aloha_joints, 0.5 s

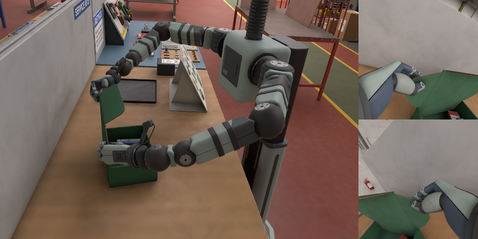R joints 92 46 64 91 -9 -1 -11, 628 -78 206, 10 94 -34, 99 -10 1, 0, tips 13 34 104, 19 44 105, 3 44 105, -10 44 103. L joints 92 59 63 76 -10 -28 -13, 632 248 200, 9 -93 -35, -100 -10 1, 0, tips 13 -35 103, 18 -45 104, 4 -45 105, -10 -47 101. Torso joints 786. Base. Camera 697 1050 747, -29 -82 -49, -95 30 7
[1.597, 1.027, 1.097, 1.326, -0.179, -0.490, -0.229, 0.00, 0.013, -0.035, 0.103, 0.018, -0.045, 0.104, 0.004, -0.045, 0.105, -0.010, -0.047, 0.101, 1.612, 0.800, 1.119, 1.582, -0.155, -0.014, -0.199, 0.00, 0.013, 0.034, 0.104, 0.019, 0.044, 0.105, 0.003, 0.044, 0.105, -0.010, 0.044, 0.103, 0.786, 0.000, 0.000, 0.000]

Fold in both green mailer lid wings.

[1.628, 1.106, 1.083, 1.515, -0.157, -0.243, -0.232, 0.00, 0.018, -0.064, 0.084, 0.016, -0.028, 0.095, 0.005, -0.032, 0.098, -0.010, -0.043, 0.100, 1.610, 0.827, 1.122, 1.725, -0.160, 0.250, -0.187, 0.00, 0.018, 0.071, 0.081, 0.016, 0.022, 0.093, 0.004, 0.033, 0.099, -0.010, 0.038, 0.100, 0.786, 0.000, 0.000, 0.000]
